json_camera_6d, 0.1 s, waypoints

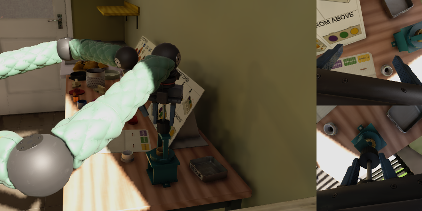R 17 49 1035, -3 93 37, 98 10 -19, 42. L -29 8 1228, 42 88 20, -30 34 -89, 110. Camera 637, 3 -93 -37
{"right": {"position": [0.017, 0.049, 1.035], "rotation": [0.212, -0.354, 0.911, 0.977, 0.102, -0.187], "gripper": 0.042}, "left": {"position": [-0.029, 0.008, 1.228], "rotation": [0.854, -0.318, -0.411, -0.301, 0.342, -0.890], "gripper": 0.110}}

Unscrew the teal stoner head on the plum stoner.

{"right": {"position": [0.017, 0.050, 1.036], "rotation": [-0.156, -0.367, 0.917, 0.987, -0.032, 0.155], "gripper": 0.032}, "left": {"position": [-0.030, 0.008, 1.227], "rotation": [0.854, -0.318, -0.411, -0.301, 0.342, -0.890], "gripper": 0.110}}
